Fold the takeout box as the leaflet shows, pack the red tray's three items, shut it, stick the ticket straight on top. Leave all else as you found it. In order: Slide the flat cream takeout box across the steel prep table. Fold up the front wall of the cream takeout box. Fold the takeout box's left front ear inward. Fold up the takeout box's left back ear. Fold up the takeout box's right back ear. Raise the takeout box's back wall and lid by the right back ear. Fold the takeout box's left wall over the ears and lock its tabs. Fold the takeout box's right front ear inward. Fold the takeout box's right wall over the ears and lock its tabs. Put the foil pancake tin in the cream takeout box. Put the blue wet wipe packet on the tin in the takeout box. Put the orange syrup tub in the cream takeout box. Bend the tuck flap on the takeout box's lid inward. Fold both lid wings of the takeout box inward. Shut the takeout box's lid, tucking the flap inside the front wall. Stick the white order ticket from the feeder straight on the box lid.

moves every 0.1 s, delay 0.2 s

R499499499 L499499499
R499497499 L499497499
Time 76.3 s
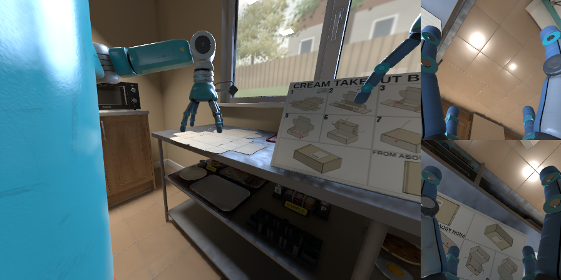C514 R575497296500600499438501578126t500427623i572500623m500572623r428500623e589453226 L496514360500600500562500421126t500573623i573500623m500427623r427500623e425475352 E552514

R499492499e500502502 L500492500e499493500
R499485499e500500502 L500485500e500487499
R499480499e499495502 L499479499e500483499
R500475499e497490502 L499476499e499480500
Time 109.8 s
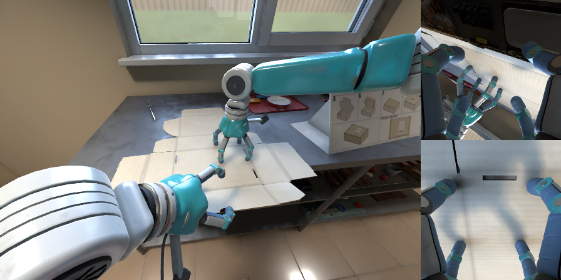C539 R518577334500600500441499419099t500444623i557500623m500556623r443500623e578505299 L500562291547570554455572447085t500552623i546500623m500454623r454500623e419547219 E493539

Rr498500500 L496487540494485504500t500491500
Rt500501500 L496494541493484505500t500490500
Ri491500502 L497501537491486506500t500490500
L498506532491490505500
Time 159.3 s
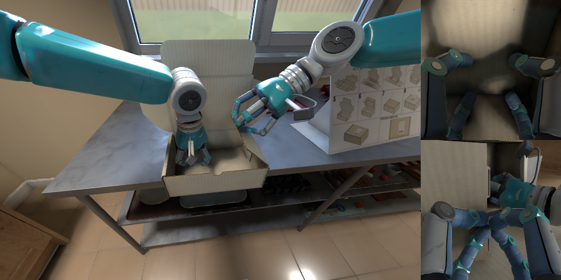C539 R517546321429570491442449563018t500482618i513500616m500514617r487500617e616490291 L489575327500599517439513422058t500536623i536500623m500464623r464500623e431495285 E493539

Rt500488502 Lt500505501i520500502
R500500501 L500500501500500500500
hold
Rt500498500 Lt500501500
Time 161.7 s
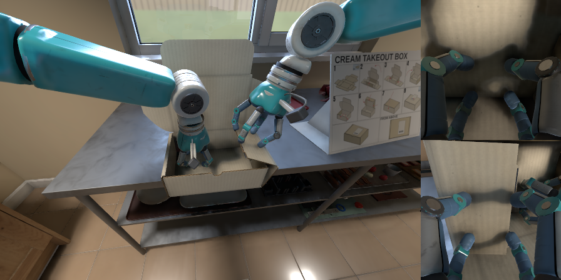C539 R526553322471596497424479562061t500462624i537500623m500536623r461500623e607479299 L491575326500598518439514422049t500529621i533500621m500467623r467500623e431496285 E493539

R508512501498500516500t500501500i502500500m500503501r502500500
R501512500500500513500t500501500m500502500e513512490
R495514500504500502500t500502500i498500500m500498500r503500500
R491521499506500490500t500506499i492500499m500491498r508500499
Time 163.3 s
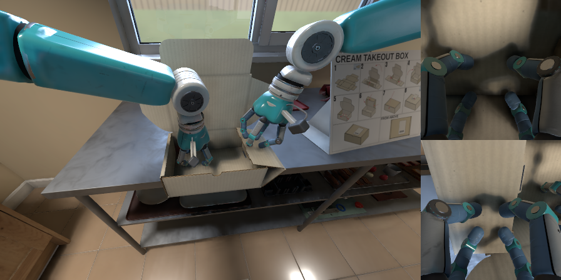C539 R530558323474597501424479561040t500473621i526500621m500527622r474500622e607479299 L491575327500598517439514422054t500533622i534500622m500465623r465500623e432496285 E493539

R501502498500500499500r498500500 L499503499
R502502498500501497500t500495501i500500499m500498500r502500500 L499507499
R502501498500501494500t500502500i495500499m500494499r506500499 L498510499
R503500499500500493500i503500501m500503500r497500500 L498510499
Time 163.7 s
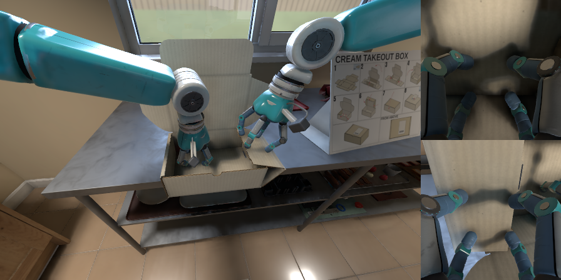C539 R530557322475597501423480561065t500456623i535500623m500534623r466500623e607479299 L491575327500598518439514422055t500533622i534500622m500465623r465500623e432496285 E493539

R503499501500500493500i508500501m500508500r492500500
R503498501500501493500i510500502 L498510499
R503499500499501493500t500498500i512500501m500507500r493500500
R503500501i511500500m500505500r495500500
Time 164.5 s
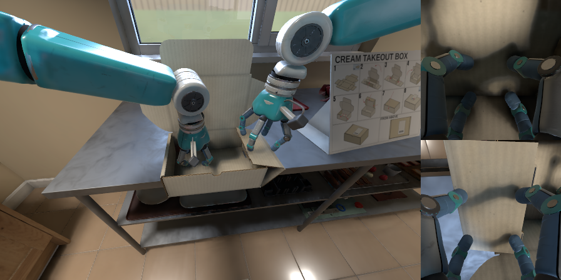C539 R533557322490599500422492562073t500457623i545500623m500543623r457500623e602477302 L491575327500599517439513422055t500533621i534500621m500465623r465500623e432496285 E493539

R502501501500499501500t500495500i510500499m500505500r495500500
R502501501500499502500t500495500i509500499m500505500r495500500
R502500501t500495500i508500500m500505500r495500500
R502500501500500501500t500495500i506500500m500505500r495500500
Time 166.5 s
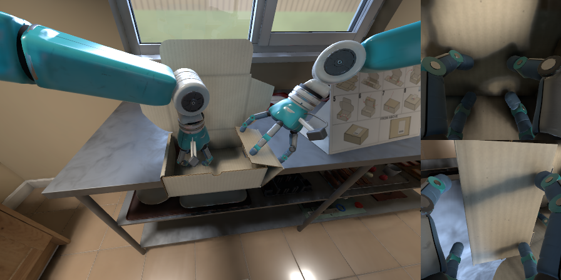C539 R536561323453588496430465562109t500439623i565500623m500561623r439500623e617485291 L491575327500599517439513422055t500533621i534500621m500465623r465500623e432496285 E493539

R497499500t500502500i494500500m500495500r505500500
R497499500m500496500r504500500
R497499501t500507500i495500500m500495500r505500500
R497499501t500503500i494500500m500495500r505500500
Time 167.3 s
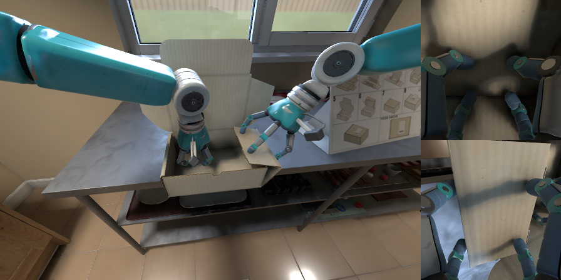C539 R533561322450587496431463562090t500447623i556500623m500551623r448500623e617486291 L491575327500599517439513422055t500533621i534500621m500465623r465500623e432496285 E493539

R497499500i492500500m500495500
R497498501499500501500t500496500m500495500
R497498501i490500500m500495500
R496499500500500501500i495500500m500495500
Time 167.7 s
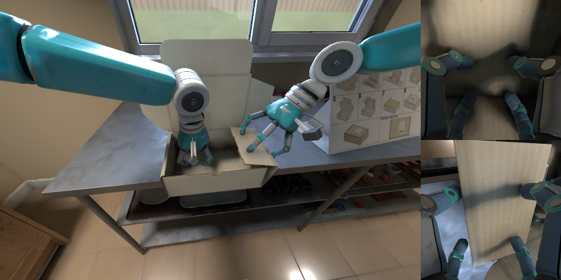C539 R532561322450586496431463562080t500452624i549500623m500545623r448500623e617486292 L491575327500599517439513422055t500533621i534500621m500465623r465500623e432496285 E493539

R496499500500500502500i495500500m500495500
R497499500i495500500m500495500
R497500500500500501500e499498501
Ri495500500
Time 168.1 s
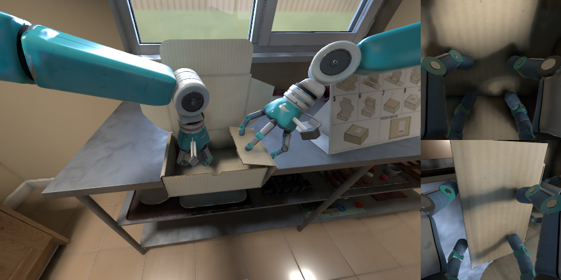C539 R531560322448585495432462563080t500447623i544500623m500540623r447500623e616487292 L491575327500599517439513422055t500533621i534500621m500465623r465500623e432496285 E493539

Rt500503500i499500500r502500500
Rt500519498i479500495m500479494r524500498
Rt500533493i461500484m500462483r543500489
Rt500538488i455500475m500457474r550500480
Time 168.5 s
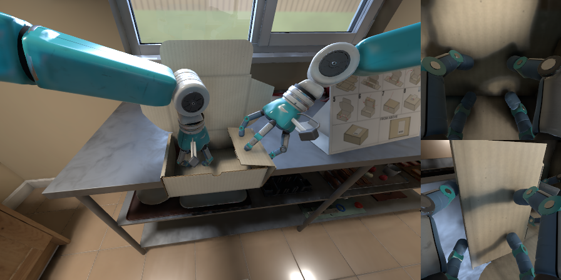C539 R530560322447585495432461562075t500448623i541500623m500537623r448500623e616486292 L491576327500599517439513422055t500533621i534500621m500465623r465500623e432496285 E493539

Rt500520493i475500486m500477486r530500487
Rt500486505i529500512m500531513r482500506
R495497499i528500512r471500510
Ri529500511m500530511r466500510
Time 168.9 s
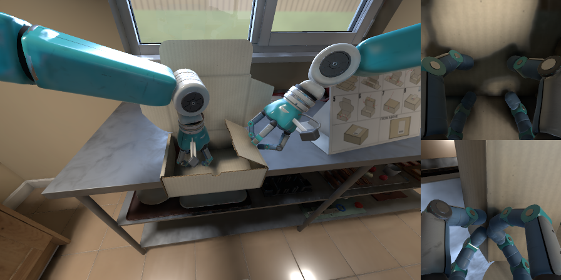C539 R531561322448585496432462563007t500484615i508500610m500504610r486500614e616486292 L490576327500599517439513422055t500533621i534500621m500465623r465500623e432496285 E493539

Ri522500505m500522504r488500502
Rt500498501i516500503m500510501r501500499
Ri511500501m500503500
Rm500498500r505500499
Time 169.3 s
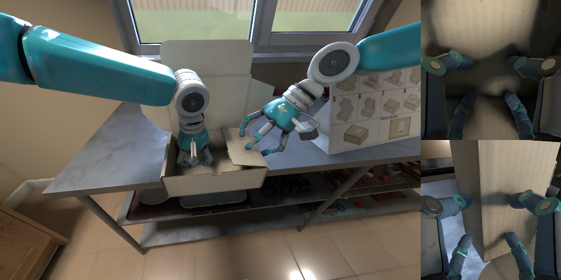C539 R530560322447585495432461563061t500463623i538500623m500538623r457500624e616486292 L491576327500599517439513422055t500533621i534500621m500465623r465500623e432496285 E493539

Ri502500500
Ri499500500
R499500500501500498500i494500500
R496503499504500488500i492500499m500498500
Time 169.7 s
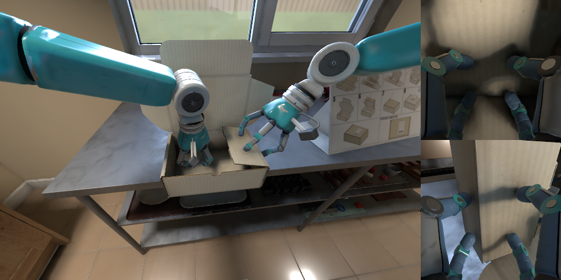C539 R530560322447585495432461563062t500463623i545500624m500539623r462500623e616486292 L491576327500599517439513422055t500533621i534500621m500465623r465500623e432496285 E493539

R495505499505501483500i492500499
R496502501504501490500i493500499
R500501501i494500500
hold
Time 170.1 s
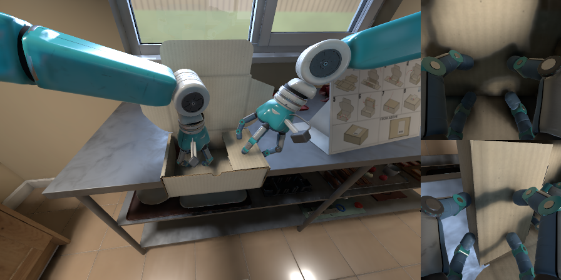C539 R529562321461592500427469561061t500463623i540500623m500537623r463500623e611484296 L491576327500599517439514422055t500533621i534500621m500465623r465500623e432496285 E493539

Ri495500500
L500500501500500500500
hold
R500499500i496500499 L500500500
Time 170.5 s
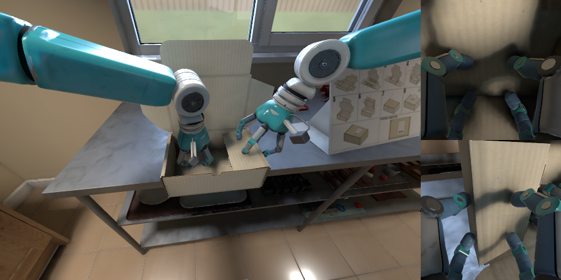C539 R529562322462592501427469561061t500463623i537500623m500537623r463500623e611483296 L491575327500599517439513422055t500533621i534500621m500465623r465500623e432496285 E493539

hold
hold
R499501500500500497500 L499505499
R499504500501500493500t500501499i498500500 L499509499501500500500
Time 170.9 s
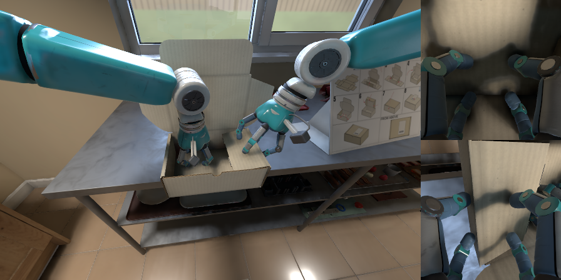C539 R529562321462592501427469561061t500463623i536500623m500537623r463500623e611483296 L491575327500599516439513422056t500534622i535500622m500465623r465500623e432496285 E493539

R497511499504501484500 L499509498
R496519499507502477500i499500500
R497523500508502480500i500500501
R500521501507502486500t500499501
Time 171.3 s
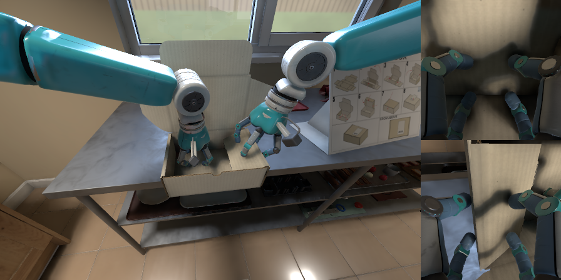C539 R528565322477597505423479560060t500463623i535500622m500537623r463500623e605483299 L491575327500599517439513422056t500534622i534500622m500465623r465500623e432496285 E493539

R502513500505501492500i500500501
R501504500
hold
Ri499500500
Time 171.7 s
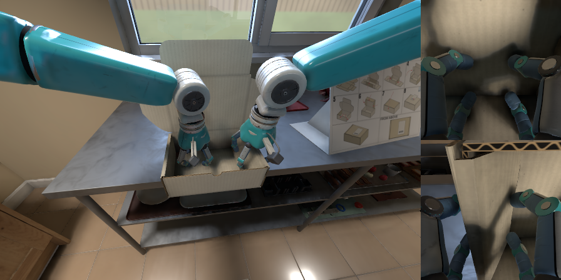C539 R529572322495599514421488561061t500463623i537500623m500537623r463500623e595486303 L491575327500599516439513422056t500534622i534500622m500465623r465500623e432496285 E493539

Rt500503500m500498500r503500500
R501500500t500506499i491500498m500491498r508500499
R502500500500500499500t500507499i490500498m500490498r509500499
R503499501500500498500t500505499
R502499501500500498500t500502499r503500499
R502499501500500498500t500505499i490500498m500494499r506500499
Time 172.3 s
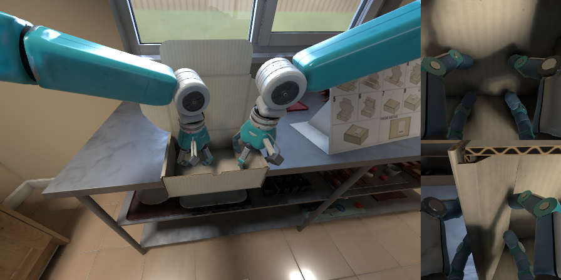C539 R529572322496599514421488561048t500468623i533500623m500530622r470500622e595486303 L491575327500599516439513422056t500534622i534500622m500465623r465500623e432496285 E493539

R503499501500500498500i490500498m500494499
Rt500505499i490500497m500493498r506500498
Rt500505499i489500497m500492498r507500498
Rt500500502i503500501m500504502r497500502
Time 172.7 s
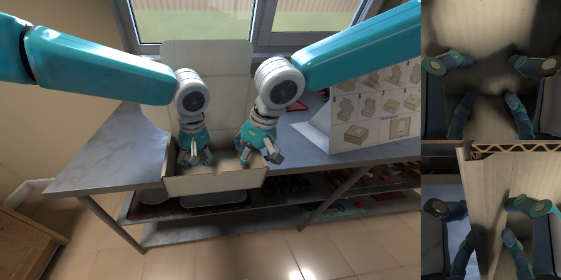C539 R530572322499599514421491561039t500473622i528500622m500526622r475500621e594486303 L491575327500599516439513422056t500534622i534500622m500465623r465500623e433496285 E493539

Rt500502500i493500499m500494499r505500500
Rt500510495i481500492m500482492r517500493
Rt500498501i499500501m500501501r497500501
Rt500500501i496500499m500496499r502500499
R502500501t500511496i481500492m500482492r517500492
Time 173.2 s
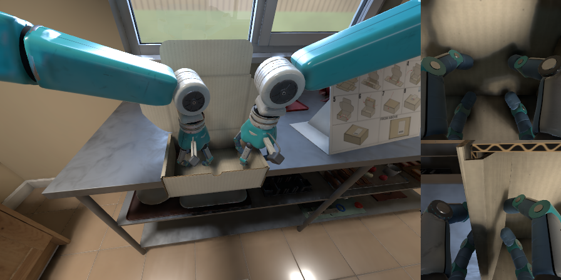C539 R530572322499599514421490561034t500477621i526500622m500524622r478500622e594486303 L491575327500599516439513422056t500534622i534500622m500465623r465500623e433496285 E493539

R503500501t500522489i468500482m500469482r530500482
Rt500522488i465500479m500466479r531500481
Rt500517491i468500482m500469482r527500484
Rt500513493i479500489m500478488r522500488
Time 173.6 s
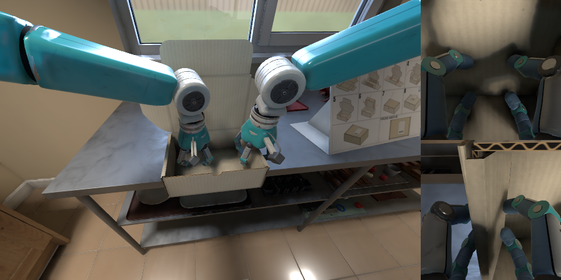C539 R530572322498599514421490561030t500480621i525500622m500523622r480500621e594486303 L491575327500599516439513422056t500534622i534500622m500465623r465500623e433496285 E493539

R498498499t500502499i496500499m500494498r510500495
hold
R499498499t500503498i496500498m500494497
Rt500507496i491500495m500489494r514500492
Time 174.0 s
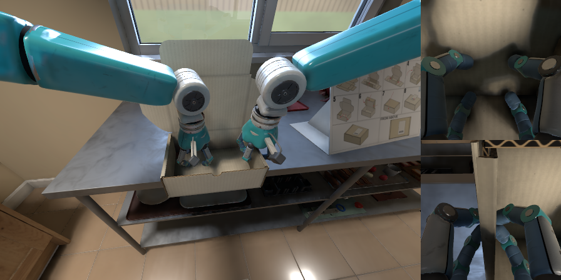C539 R531572322499599514421491561013t500485619i512500617m500512618r486500619e594486303 L491575327500599516439513422056t500534622i534500621m500465623r465500623e432496285 E493539

Rt500516490i479500485m500478483r526500481
Rt500519486i475500479m500473477r530500475
R500498499i474500479r531500475
Rr531500474
R501498500
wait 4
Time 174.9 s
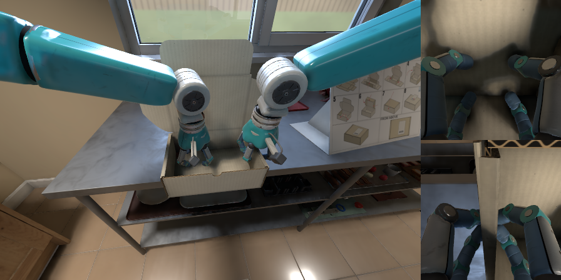C539 R531572322498599514421490561012t500487618i512500617m500512618r486500619e595486303 L491575327500599516439513422056t500534622i535500621m500465623r465500623e432496285 E493539

R501501502511500500500t500513492i480500486m500478484r525500482
R501504504522500502500t500507496i487500492m500486491r518500489
R501507505521500502500t500502499i494500497m500493496r512500494
R501511505514500501500i496500498m500494496r510500494
R501514505508500500500t500500501i498500500m500496498r507500496
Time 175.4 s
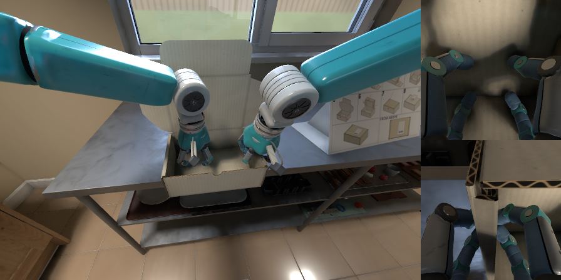C539 R531573323496594533421477557012t500487618i512500617m500512618r486500619e596487302 L491576327500599517439513422055t500533621i534500621m500465623r465500623e432496285 E493539

R501516504t500499501i500500501m500498499r505500497
R501513503500501500500t500499501i501500501m500499500r504500499
Rt500499501i501500501m500500501r502500500
Rt500499501i502500501m500501501r501500501
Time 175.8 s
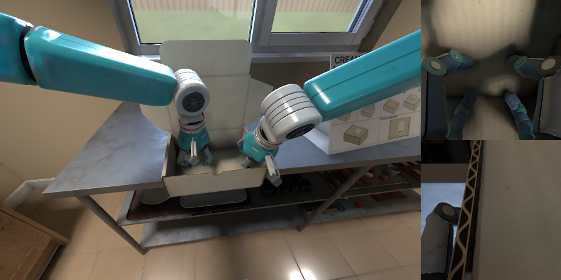C539 R531576324496591542422471555014t500485619i513500618m500513618r486500618e596492301 L491576327500599516439513422055t500533621i534500621m500465623r465500623e432496285 E493539

hold
R501505501t500503500i498500500m500497500r505500500
Rr505500499
Rt500506498i494500498m500492497r509500497 L499507499
R501502501t500515491i482500489m500480487r522500486 L499498497
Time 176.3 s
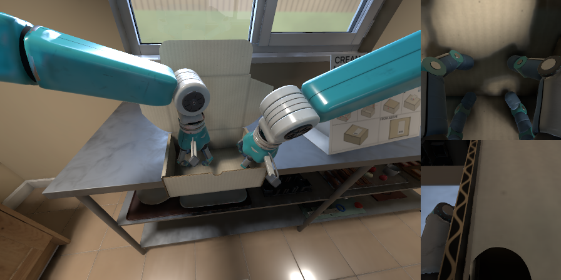C539 R531576324496591541422471556016t500484620i514500619m500513619r486500620e596493301 L491576327500599516439513422055t500533621i534500621m500465623r465500623e432496285 E493539

R501501501t500524482i471500476m500469473r533500472 L500485496
Rm500468472r533500471 L501468495
R501500500i471500476 L501457493t500501500m500499500r498500500
Rt500521484i471500475m500469473 L499454491e484473506
